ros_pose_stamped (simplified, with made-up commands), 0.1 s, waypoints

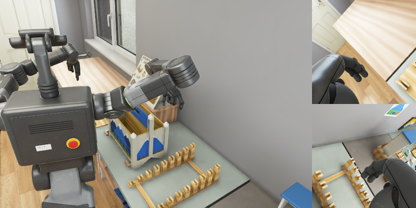R 117 -536 1162, -2 0 -100, -70 -71 2, 75, tips 15 2 124, 24 92 126, 6 92 126, -10 40 66, -22 39 60. L 598 -65 1173, 3 1 -100, -100 0 -3, 60, tips 15 -9 124, 24 -84 125, 6 -84 125, -10 -40 66, -21 -39 59. Base. Camera -794 -158 1719, 83 -27 -49, -28 -96 4
right_pose: {position: {x: 0.1166, y: -0.5361, z: 1.1625}, orientation: {x: 0.926, y: -0.378, z: -0.011, w: 0.005}}
right_gripper: {position: 0.0749}
right_thumb: {thumb_x: 0.0147, thumb_y: 0.0020, thumb_z: 0.1243}
right_index: {index_x: 0.0238, index_y: 0.0915, index_z: 0.1256}
right_middle: {middle_x: 0.0060, middle_y: 0.0922, middle_z: 0.1257}
right_ring: {ring_x: -0.0097, ring_y: 0.0403, ring_z: 0.0662}
right_little: {little_x: -0.0215, little_y: 0.0391, little_z: 0.0598}
left_pose: {position: {x: 0.5975, y: -0.0651, z: 1.1733}, orientation: {x: -0.706, y: 0.708, z: -0.007, w: 0.015}}
left_gripper: {position: 0.0600}
left_thumb: {thumb_x: 0.0147, thumb_y: -0.0090, thumb_z: 0.1243}
left_index: {index_x: 0.0236, index_y: -0.0842, index_z: 0.1253}
left_middle: {middle_x: 0.0059, middle_y: -0.0839, middle_z: 0.1252}
left_ring: {ring_x: -0.0097, ring_y: -0.0399, ring_z: 0.0661}
left_little: {little_x: -0.0215, little_y: -0.0394, little_z: 0.0590}
base: {forward: 0.0000, left: 0.0000, turn_left: 0.000}

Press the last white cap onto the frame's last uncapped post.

right_pose: {position: {x: 0.1140, y: -0.5370, z: 1.1665}, orientation: {x: 0.925, y: -0.379, z: -0.012, w: 0.004}}
right_gripper: {position: 0.0747}
right_thumb: {thumb_x: 0.0147, thumb_y: 0.0021, thumb_z: 0.1243}
right_index: {index_x: 0.0238, index_y: 0.0912, index_z: 0.1255}
right_middle: {middle_x: 0.0061, middle_y: 0.0924, middle_z: 0.1257}
right_ring: {ring_x: -0.0098, ring_y: 0.0404, ring_z: 0.0654}
right_little: {little_x: -0.0214, little_y: 0.0391, little_z: 0.0599}
left_pose: {position: {x: 0.5988, y: -0.0663, z: 1.1726}, orientation: {x: -0.707, y: 0.708, z: -0.006, w: 0.014}}
left_thumb: {thumb_x: 0.0148, thumb_y: -0.0091, thumb_z: 0.1243}
left_index: {index_x: 0.0236, index_y: -0.0844, index_z: 0.1253}
left_middle: {middle_x: 0.0059, middle_y: -0.0846, middle_z: 0.1250}
left_ring: {ring_x: -0.0097, ring_y: -0.0398, ring_z: 0.0661}
left_little: {little_x: -0.0213, little_y: -0.0394, little_z: 0.0588}
base: {forward: 0.0000, left: 0.0001, turn_left: 0.000}
